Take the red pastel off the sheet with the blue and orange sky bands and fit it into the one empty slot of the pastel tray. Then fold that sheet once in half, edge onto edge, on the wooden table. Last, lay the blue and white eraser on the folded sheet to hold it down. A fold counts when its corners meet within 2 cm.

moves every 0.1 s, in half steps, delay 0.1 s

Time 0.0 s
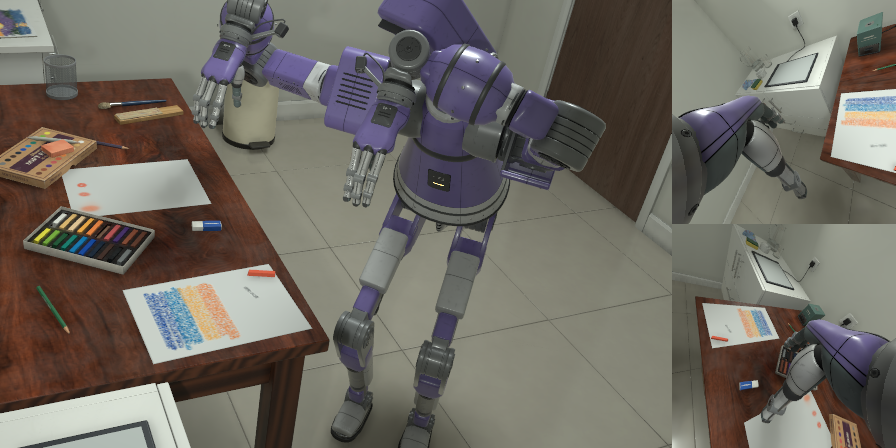C532 R465672611500600500463500407096t515488623i521606624m504606625r487607622e475673689 L531661537500600500537500593096t515512623i521394624m504394625r487393622e611629536

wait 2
Ri501500500r500489501
Ri502500500m501500500r500458494
Rm502500500r502436467
Rm502500500r503448447
Ri501500500r502476456
Rr501496478
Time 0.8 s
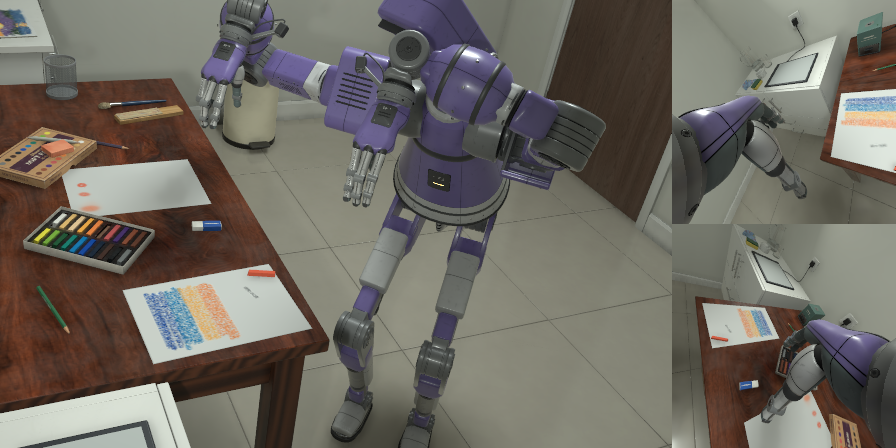C532 R465672611500600500463500407096t515488623i523606624m506606625r489543592e475673689 L531661537500600500537500593096t515512623i521394624m504394625r487393622e611629536

Rr500499493
Rr500500495
Lm500502500
Li498500500m500519499r500511501
Li496500500m500544485r500542494
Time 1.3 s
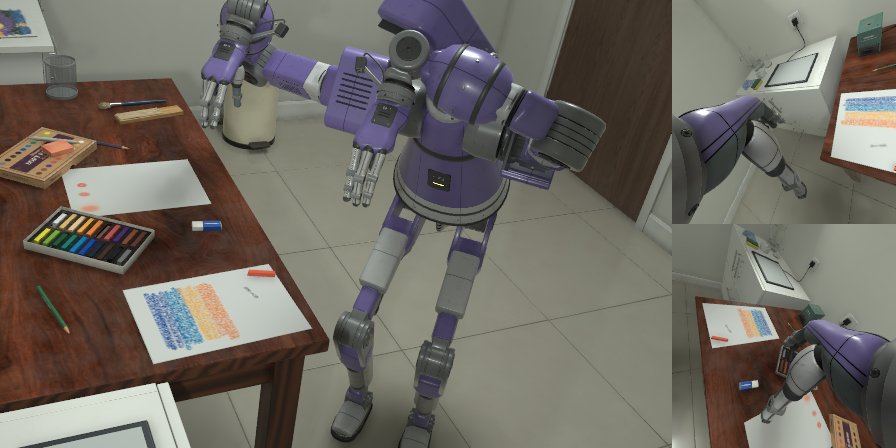C532 R465672612500600500463500407096t515488623i524605624m506606625r490540567e475673689 L531661537500600500537500593096t515512623i521394624m504394625r487393622e611629536

Li495500500m502556462r502564467
Lm502542456r503552448
Li498500500m502519468r503525455
Lr501504475
Lm500502493
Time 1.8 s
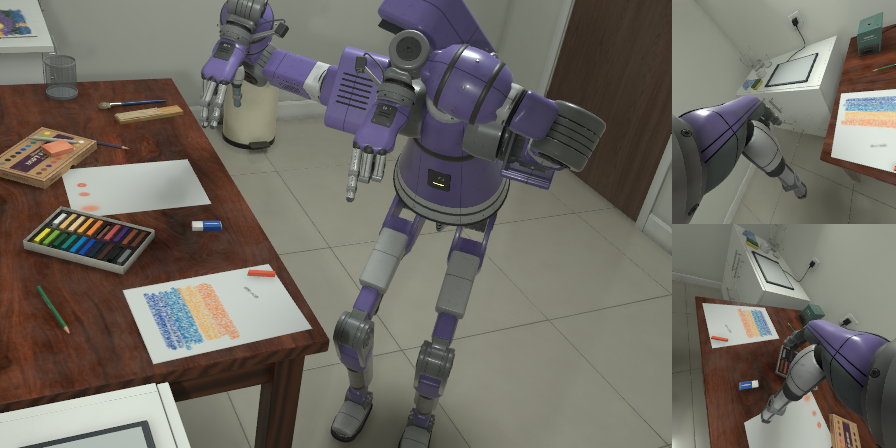C532 R465672612500600500463500407096t515488623i524605624m506606625r490540566e475673689 L531661537500600500537500593071t515512623i516396624m506456582r490460575e611629536

Ri500498501 Lm500500495r500500496
R504508493500498500500t500506501i500491501m500494500
R510520480500494500500t500511501i500486501m500488500
R518534465500490500500t500512501i500488500m500488500
R525546452499488499500t500513500i500490499m500488500
